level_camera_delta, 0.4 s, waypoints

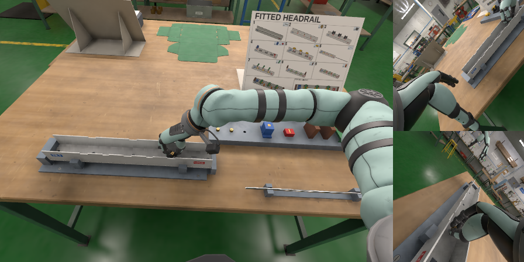R -46 441 292, -1 100 1, -100 -1 3, 2, tips 13 32 104, 20 45 105, 5 49 105. L -430 335 155, 0 100 0, -13 0 -99, 81, tips 13 10 103, 18 -89 104, 3 -90 105. Base. Head -18 42. Camera 467, 3 76 65, 100 -4 0

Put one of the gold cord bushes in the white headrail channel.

R501512500500500500498t501509497i499496498m500494497 L500500500 B500500500
